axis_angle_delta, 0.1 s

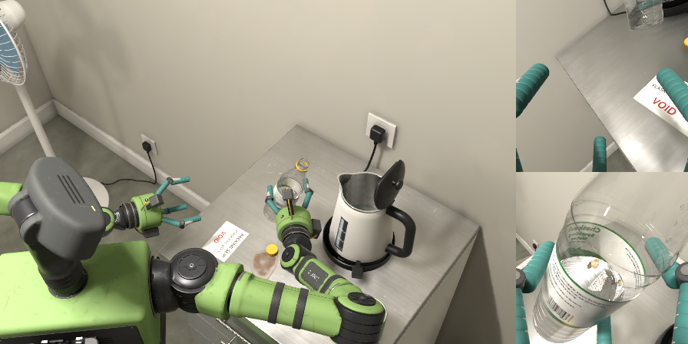R 417 -430 130, 99 -3 -17, 8 -77 63, 87. L 431 -187 113, 33 -92 -21, -94 -34 0, 102. Camera -536 -324 1340, 65 -2 -76, -8 -100 -4

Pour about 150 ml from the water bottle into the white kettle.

right position: 3.5 3.7 0.1; rotation: -0.57 -0.03 0.82 12.9; gripper: 7.8
left position: 0.0 0.0 0.0
